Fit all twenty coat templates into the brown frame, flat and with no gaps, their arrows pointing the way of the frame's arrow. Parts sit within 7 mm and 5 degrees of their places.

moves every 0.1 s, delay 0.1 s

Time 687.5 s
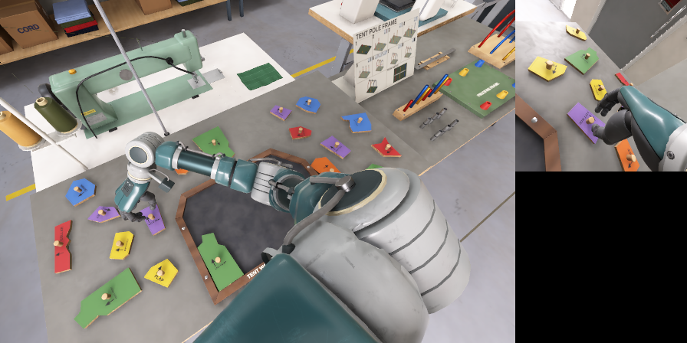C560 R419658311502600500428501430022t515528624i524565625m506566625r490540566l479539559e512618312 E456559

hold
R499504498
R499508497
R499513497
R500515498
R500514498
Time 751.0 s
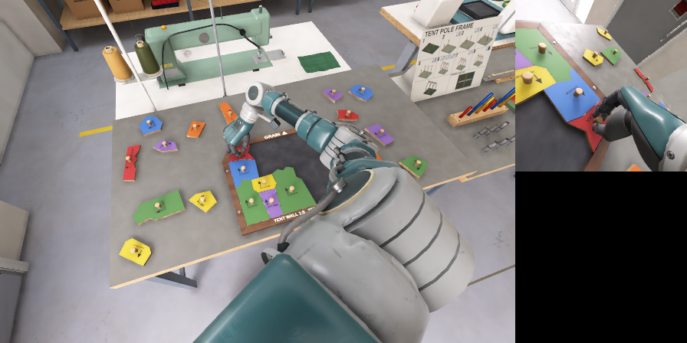C560 R486666370502600499416501445009t514530625i524554625m506555624r490543556l478541551e553604325 E456559

R500498498t500497499i500508500m500507500r500499501l500499501
R500490498t501496499i500510500m500508500r500497503l500499504
R501480499500501500500m500507501r500498506l500499503
R505473500500502500500t501499500i499504501r500499504l501499506
R510473501500504500500t501502501r500500503
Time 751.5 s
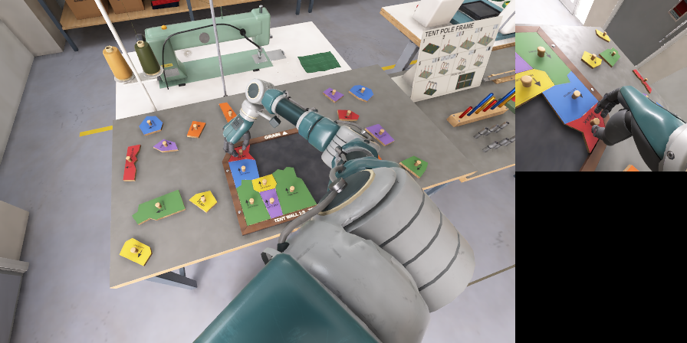C560 R486661370502600499416501446024t515526624i524565625m506564625r490540560l478540555e556602325 E456559

R519478503500510500500r500500502l501499504
R528486504500516500500r500500502
R541493505500525500500t500501500r500500502
R551497507501532500500r500500502
R557499508501535500500r500500502
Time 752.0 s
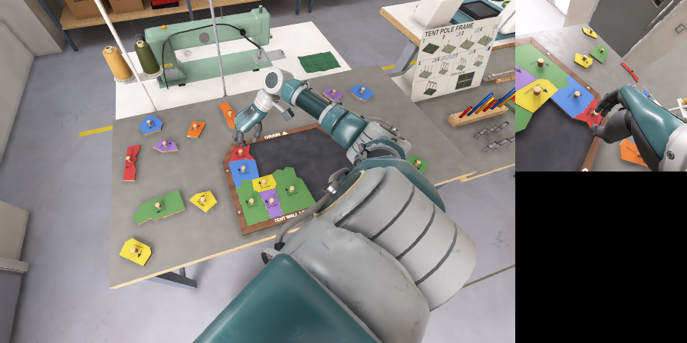C560 R501653373502600499404501473022t515528625i523565626m506565625r490540564l479539559e575595318 E456559

R558499509500536500500r500500502
R560500509500538500500
R563500510501540500500
R566500509501541499500
R566500510500541499500
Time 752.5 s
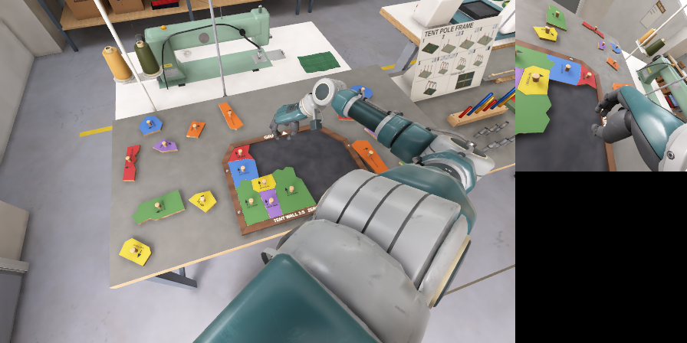C560 R532652379500600500409500541022t515528625i523565626m506565625r490540566l479539559e595589300 E456559

R566501510500541499500
R566501510500541500500
R566501510500541499500
R566501511500542499500
R565502511500542499500
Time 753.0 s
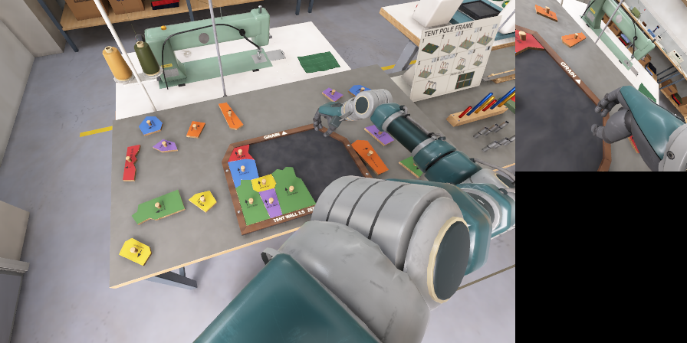C559 R570652386500600500467500594022t515528625i523565626m506565625r490540566l479539559e600591285 E456559

R565502510500542499500
R565501510500541499500
R565502510500541499500
R561504510499539499500
R556507509499536500500
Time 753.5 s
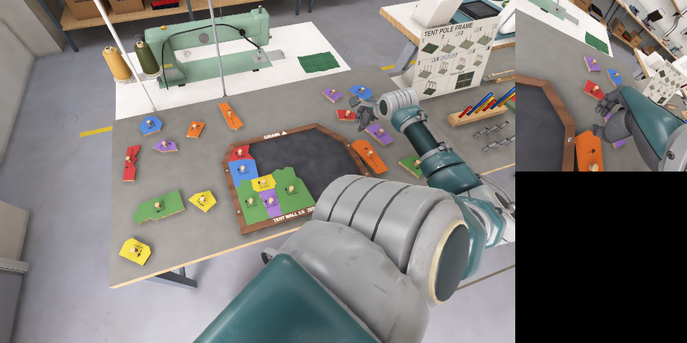C559 R604652392500600500539500592022t515528625i523565626m506565625r490540566l479539559e596597285 E456559

R546510507499530499500
R535512505499524499500
R522512503499516499500
R513510501500510499500
R505506499
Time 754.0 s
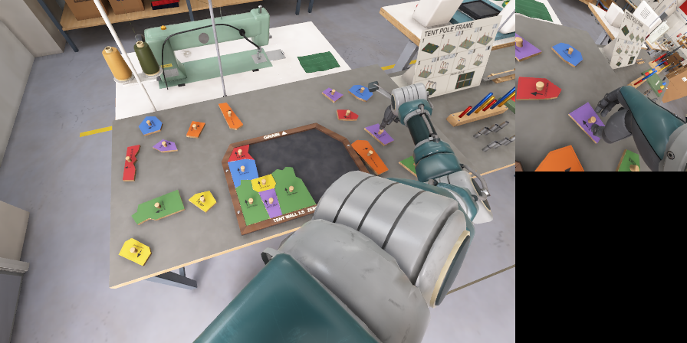C560 R621656394499600500570500572022t515528625i523565626m506565625r490540566l479539559e591598294 E456559

R501503498
hold
R499500499
hold
hold
hold
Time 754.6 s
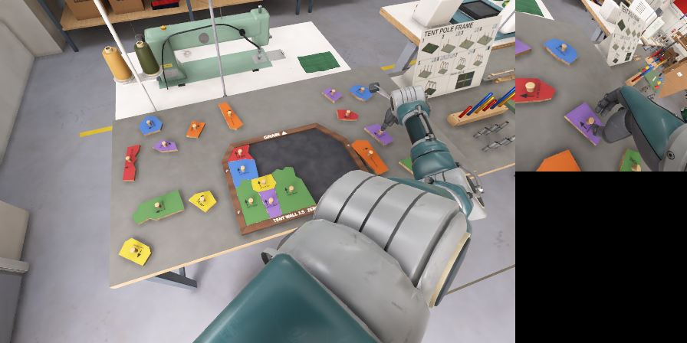C560 R622658394500600500571500570022t515528625i523565626m506565625r490540566l479539559e591599294 E456559

hold
hold
R498499499
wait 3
R499504500
R499508500
R500512500
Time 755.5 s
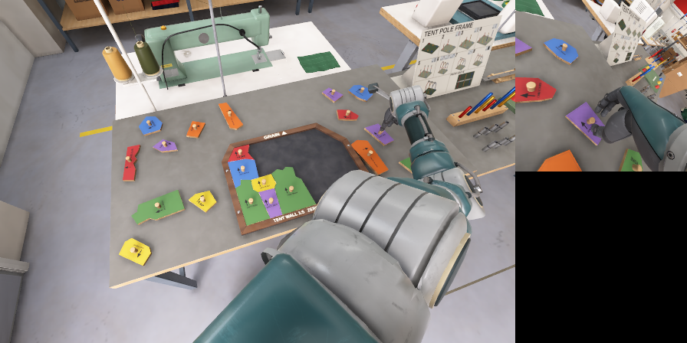C560 R622660395500600500571500570022t515528625i523565626m506565625r490540566l479539559e590599295 E456559

R500515500
R499515500500501500500
R499512499t500504500i500496500m500497500
R499508499t500506500i500494500m500495500
R499504498t500506500i500493500m500495500
